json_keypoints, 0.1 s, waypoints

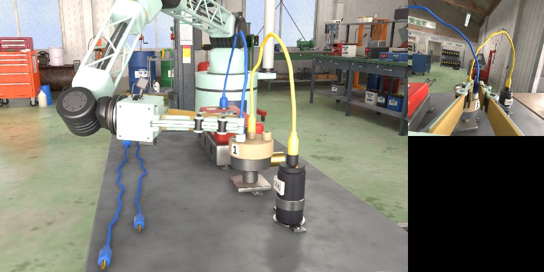R 962 -224 151, 27 96 -7, 96 -27 0, 15. Camera 1737 -433 331, -95 18 -25, 19 98 -1
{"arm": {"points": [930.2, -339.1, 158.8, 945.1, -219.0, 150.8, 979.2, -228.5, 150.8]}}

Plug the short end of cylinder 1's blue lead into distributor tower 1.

{"arm": {"points": [930.5, -340.1, 160.0, 952.3, -222.0, 151.1, 971.9, -227.3, 151.1]}}
